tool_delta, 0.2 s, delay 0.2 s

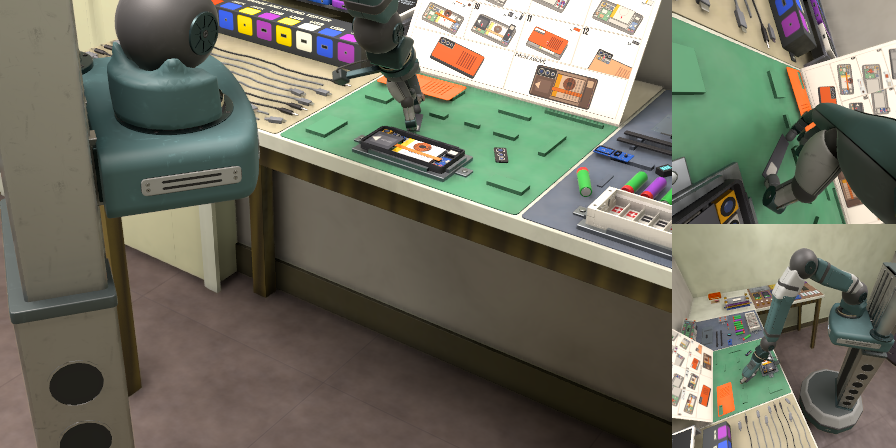R 137 761 1614, 32 95 -6, 17 1 99, 36, tips 14 12 113, 15 82 115, 6 44 67. Base. Camera 767, 0 51 86, 100 0 0

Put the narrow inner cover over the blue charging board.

R494494484500500501485t500503499i500497500m500500500 B500500500
